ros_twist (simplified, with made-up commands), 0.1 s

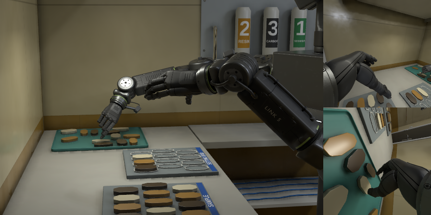R 501 -595 842, 50 -23 -83, 43 90 1, 28, tips 12 11 105, 12 67 105, 5 36 62, -8 34 55, -18 33 50. L 574 9 1078, -9 -78 -62, -87 36 -33, 81, tips 13 10 103, 18 -89 104, 3 -89 105, -11 -90 102, -24 -88 86. Base. Camera 1124 960 1256, -48 -86 -19, -87 49 0

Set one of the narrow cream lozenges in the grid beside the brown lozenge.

right_twist: {linear: {x: 0.000, y: 0.000, z: 0.000}, angular: {x: 0.00, y: 0.00, z: 0.00}}
right_gripper: {position: 0.028}
right_thumb: {thumb_x: 0.000, thumb_y: 0.000, thumb_z: 0.000}
right_index: {index_x: 0.000, index_y: 0.000, index_z: 0.000}
right_middle: {middle_x: 0.000, middle_y: 0.000, middle_z: 0.000}
right_ring: {ring_x: 0.000, ring_y: 0.000, ring_z: 0.000}
right_little: {little_x: 0.000, little_y: 0.000, little_z: 0.000}
left_twist: {linear: {x: 0.004, y: -0.001, z: -0.002}, angular: {x: 0.00, y: 0.00, z: 0.00}}
left_gripper: {position: 0.081}
left_thumb: {thumb_x: 0.000, thumb_y: 0.000, thumb_z: 0.000}
left_index: {index_x: 0.000, index_y: 0.000, index_z: 0.000}
left_middle: {middle_x: 0.000, middle_y: 0.000, middle_z: 0.000}
left_ring: {ring_x: 0.000, ring_y: 0.000, ring_z: 0.000}
left_little: {little_x: 0.000, little_y: 0.000, little_z: 0.000}
cmd_vel: {linear: {x: 0.000, y: 0.000}, angular: {z: 0.00}}
